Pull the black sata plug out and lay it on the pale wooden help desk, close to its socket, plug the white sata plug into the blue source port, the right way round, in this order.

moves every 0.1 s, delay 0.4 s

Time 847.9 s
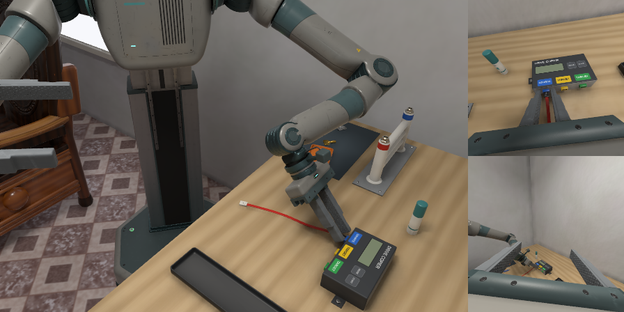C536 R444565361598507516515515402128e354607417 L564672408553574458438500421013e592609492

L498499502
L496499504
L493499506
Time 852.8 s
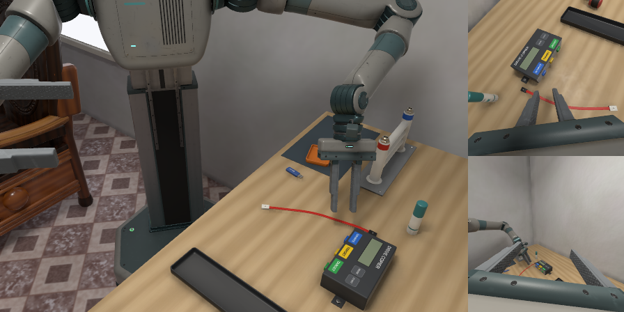C536 R444565361598507516515515402128e354606417 L566667424498590455400500506034e611578522

L477499508506523497500
L477500508506522497500
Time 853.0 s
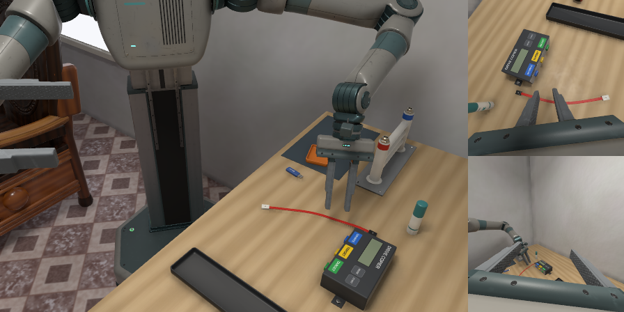C536 R444565361598507516515515402128e354606417 L562666425492591460402500520034e611577520

L477501508506522497500
L477501509506523496500e495501474
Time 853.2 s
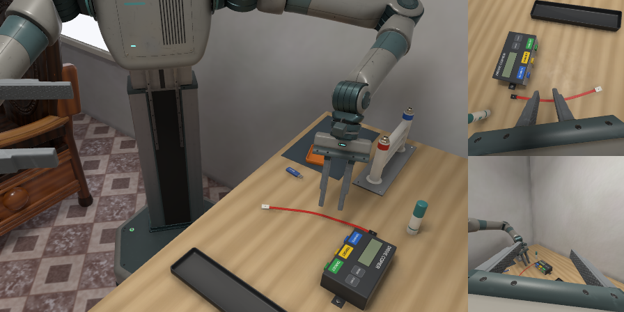C536 R444565361598507516515515402128e354606417 L559666426488593464406500534034e611577519

L478501509505523496500
L478502509505523495500
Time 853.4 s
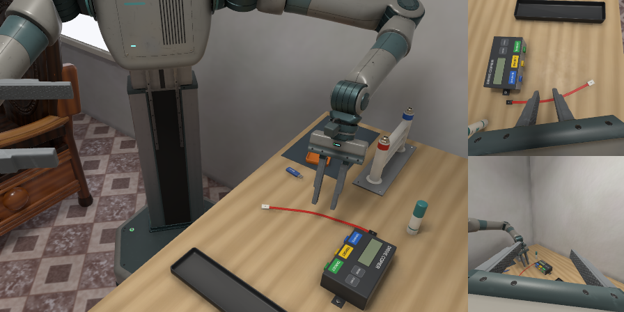C536 R444565361598507516515515402128e354606417 L555666428484594470412500547034e610577516

L478503509504523495500
L478503510504523495500
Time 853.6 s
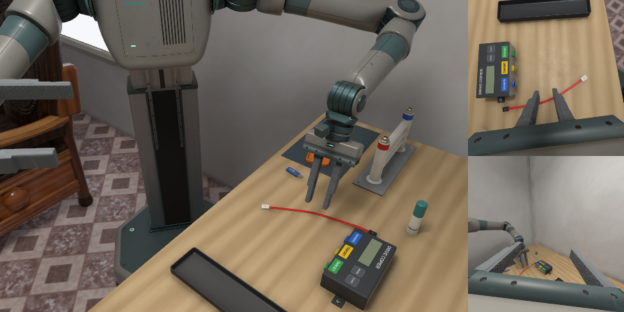C536 R444565361598507516515515402128e354606417 L551666429483595476419500558034e610578513

L478504509504522495500
L479504509503522494500
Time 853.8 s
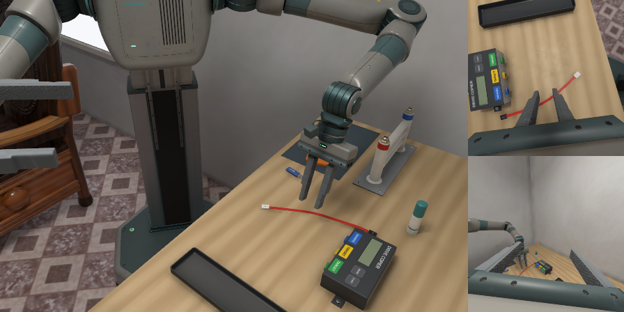C536 R444565361598507516515515402128e354607417 L547666431482597481428500570034e609578508

L480505509503523494500
L480506510502523494500
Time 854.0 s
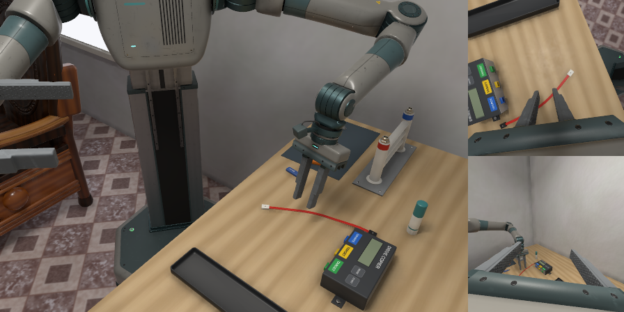C536 R444565361598507516515515402128e354607417 L543667432483598486439500579034e608579504

L480506510502523494500
L481507509502522494500e487505472
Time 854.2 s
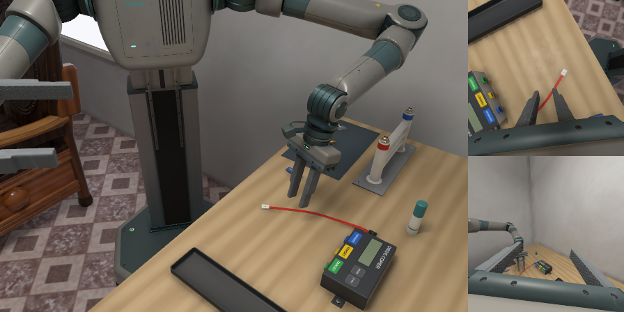C536 R444565361598507516515515402128e354607417 L539668434484598491451500587034e606580500

L482507509501522493500e487503472
L483507509501522494500
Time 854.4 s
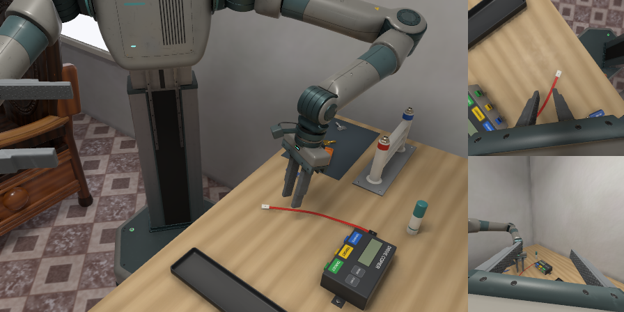C536 R444565361598507516515515402128e354607417 L536669435487599494463500593034e604581496

L485506508500520494500
L489505506500516495500
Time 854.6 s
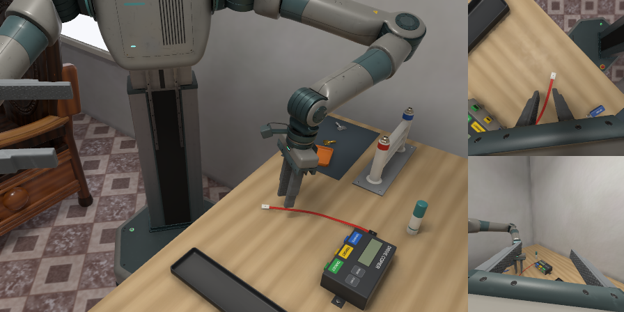C536 R444565361598507516515515402128e354607417 L532670437490599497477500597034e603582491

L493503504500510497500
L496501503
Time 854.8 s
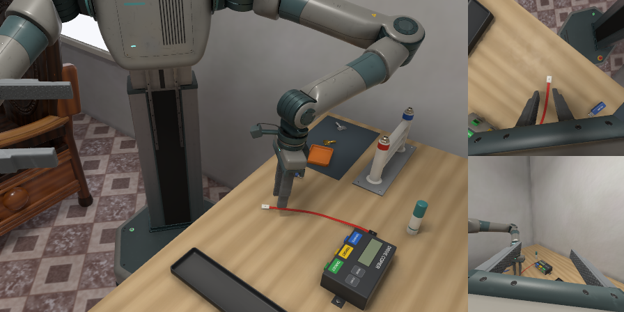C536 R444565361598507516515515402128e354607417 L530671438493600499487500599034e600583486

L499500502
hold
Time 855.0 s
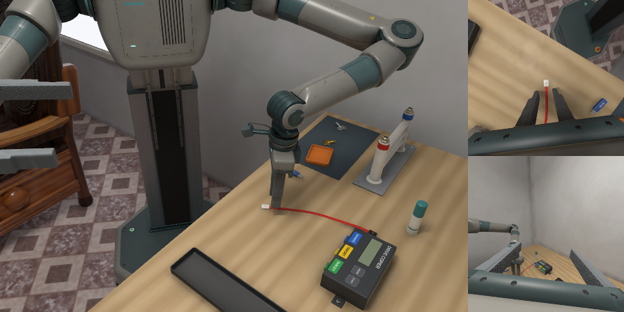C536 R444565361598507516515515402128e354607417 L526673440497600500504500600034e598583482

hold
L498505501500500500495
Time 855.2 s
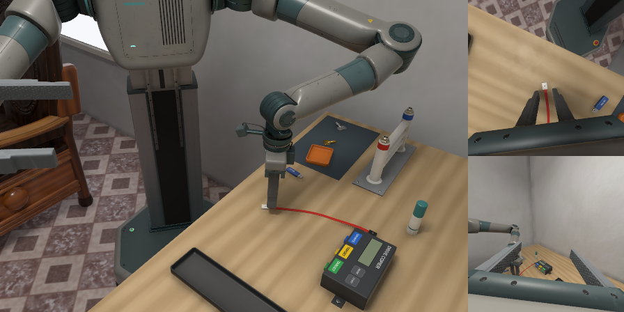C536 R444565361598507516515515402128e354607417 L525674440500600500511500599034e597584480

L497510500
L496514500
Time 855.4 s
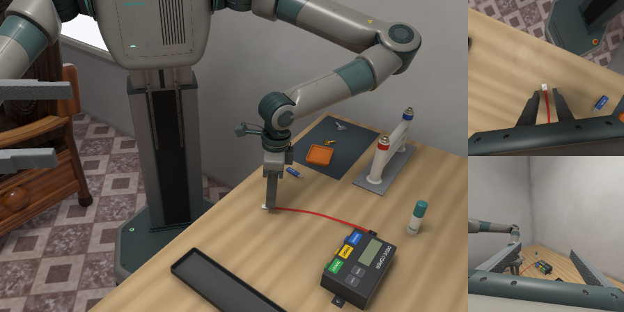C536 R444565361598507516515515402128e354607417 L524674441500600500513500599034e596584480

L497513500499500500500
L498510500
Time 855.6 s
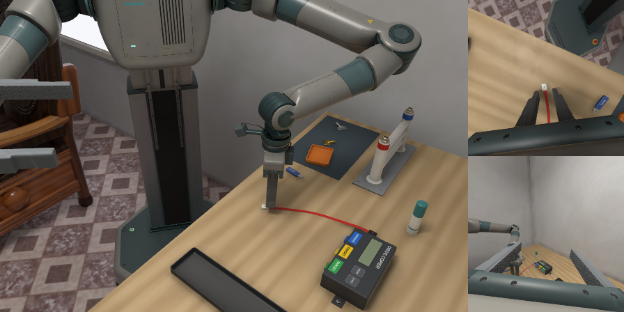C536 R444565361598507516515515402128e354607417 L524674441500600500513500599032e596584480

L499507501
hold
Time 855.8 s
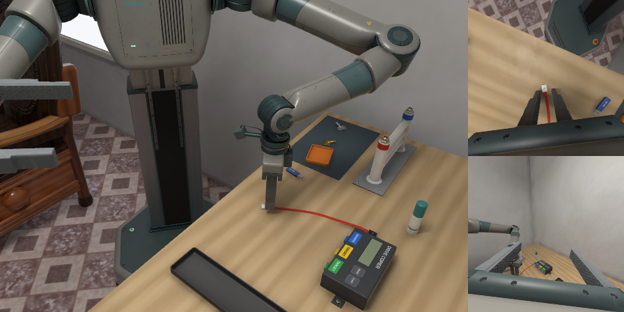C536 R444565361598507516515515402128e354607417 L524676441500600500513500599029e596585480

hold
hold
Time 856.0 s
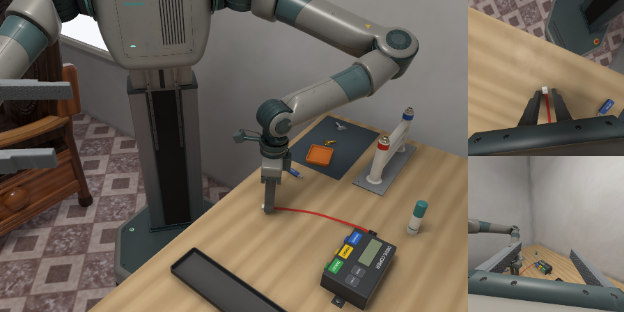C536 R444565361598507516515515402128e354607417 L523679440500600500513500599029e595587479

L500500501500500500471
hold
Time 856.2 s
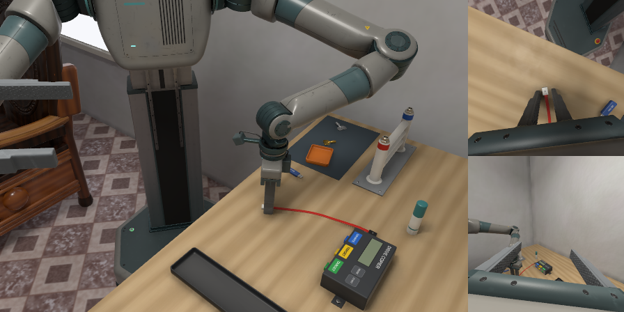C536 R444565361598507516515515402128e354607417 L523680440500600500513500599029e595588479

hold
hold
hold
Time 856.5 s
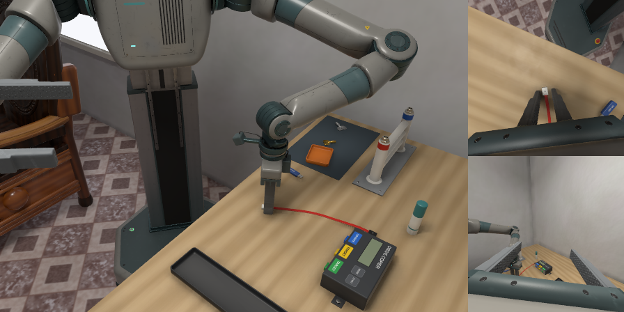C536 R444565361598507516515515402128e354606417 L523680440500600500513500599029e595588479

L500500501
hold
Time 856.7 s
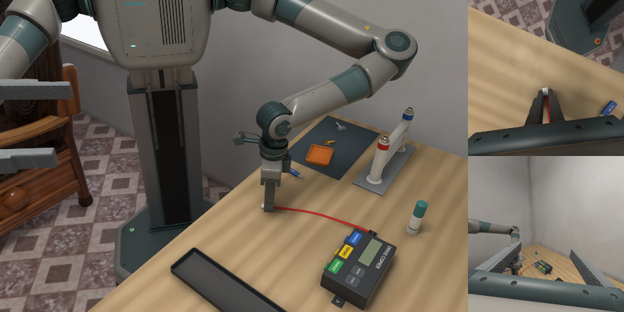C536 R444565361598507516515515402128e354607417 L523680440500600500513500599013e595588479

hold
L500497499500495500500
L499493497500490500500
L499490495500484500500
L500490494500480500500
L501491493500478500500
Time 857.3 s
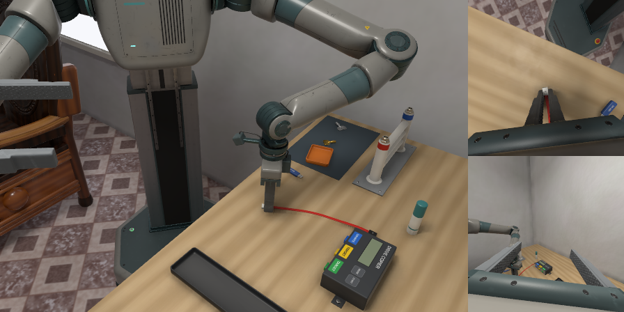C536 R444565361598507516515515402128e354607417 L523680440500600500513500599013e595588479

L502492493500477500500
L503492492500476500500e499498497
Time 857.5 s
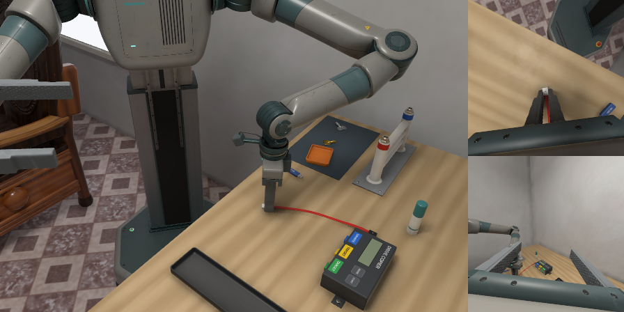C536 R444565361598507516515515402128e354607417 L523679440500600500505500600013e595588479

L504493491499476500500
L505493490499476500500
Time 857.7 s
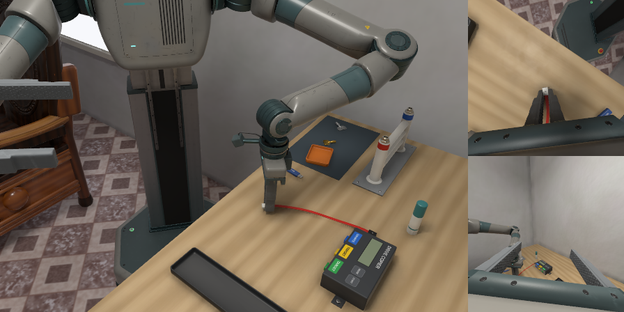C536 R444565361598507516515515402128e354607417 L523678439500600500496500600013e595588479

L505494490500477500500
L506495490500477500500
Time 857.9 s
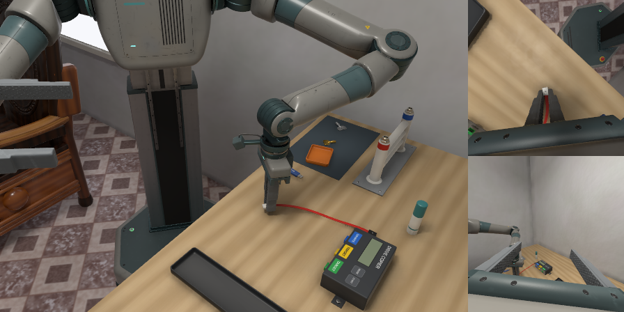C536 R444565361598507516515515402128e354607417 L523676437500600500478500598013e595588479

L507496490500477500500
L509496490499476500500
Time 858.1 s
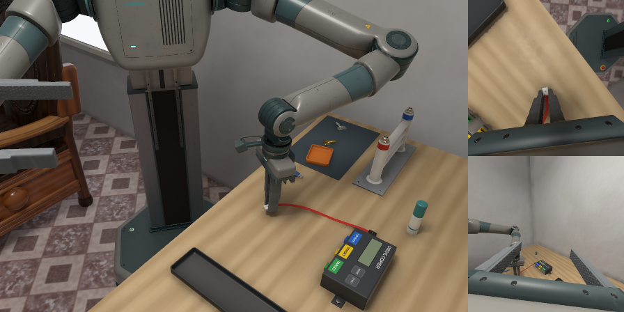C536 R444565361598507516515515402128e354607417 L524675435500600500464500593013e595588479

L510496490500476500500
L510497490500477500500
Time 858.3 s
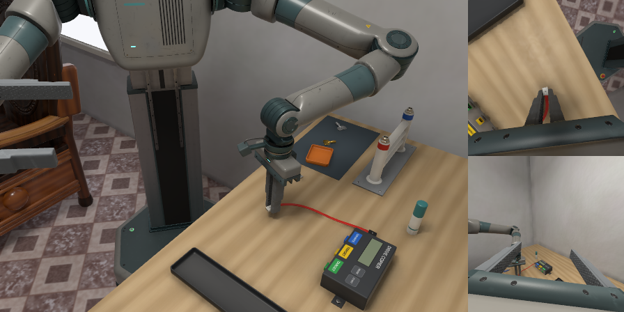C536 R444565361598507516515515402128e354607417 L525674433500600500451500587013e595588479

L510497490500477500500
L512498490500477499500e500498499
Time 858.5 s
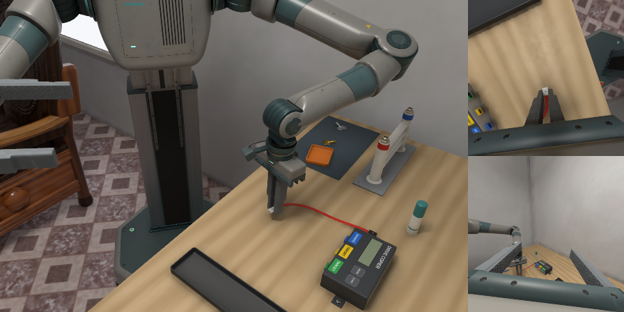C536 R444565361598507516515515402128e354607417 L527673431500600500439500579013e595588479

L513498490499476499500
L514499490499477499500
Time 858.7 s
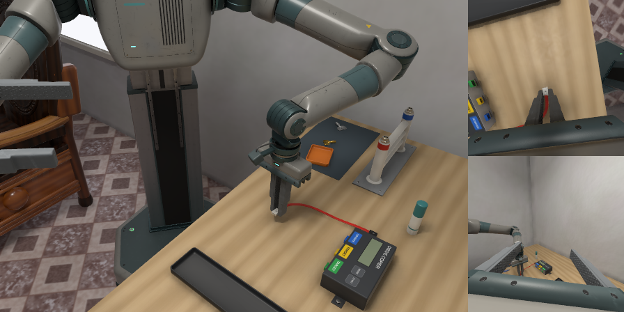C536 R444565361598507516515515402128e354607417 L529673429500600500427500569013e595588480

L514499491500477500500
L514500492500477500500
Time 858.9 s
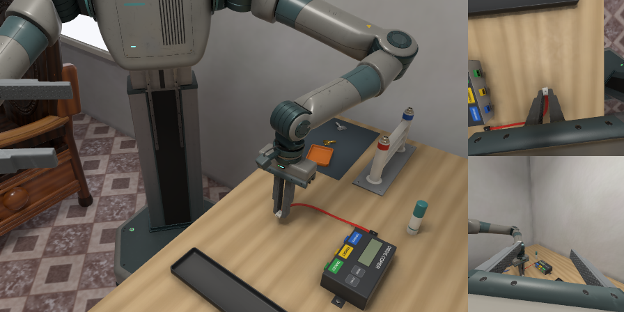C536 R444565361598507516515515402128e354607417 L530673427499600500418500558013e595588480

L515500492500476500500
L515500492499476500500
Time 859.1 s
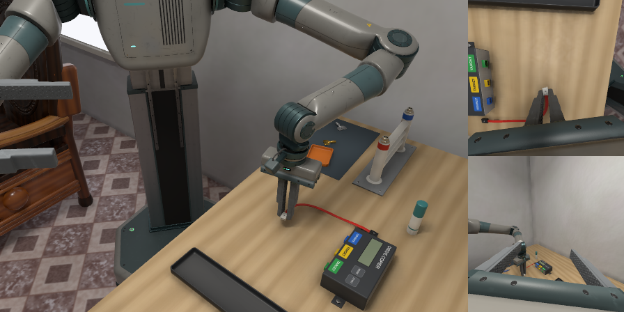C536 R444565361598507516515515402128e354607417 L533672425500600500411500545013e596588480

L516500492499476500500
L516500492500477500500
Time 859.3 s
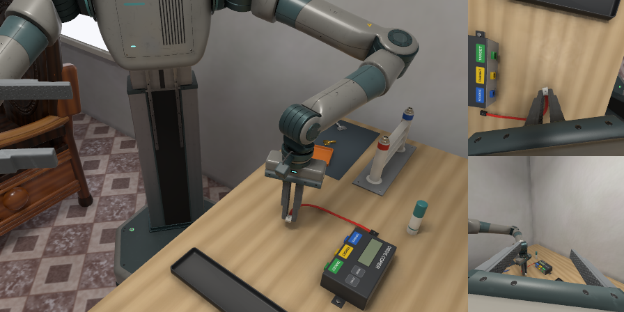C536 R444565361598507516515515402128e354607417 L535672423500600500405500532013e596588481

L516500493500477500500
L516500493500477500500
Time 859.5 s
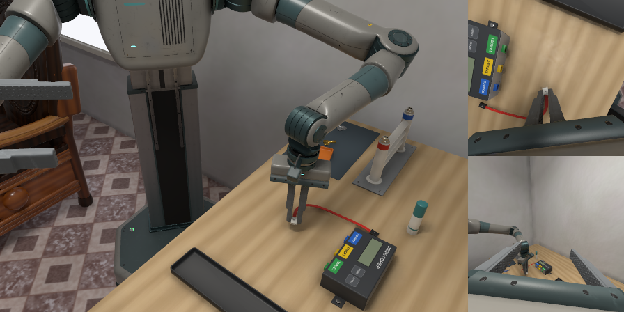C536 R444565361598507516515515402128e354607417 L538673422500600500402500517013e596588481

L516500494499476499500
L516500494499477499500e501499501
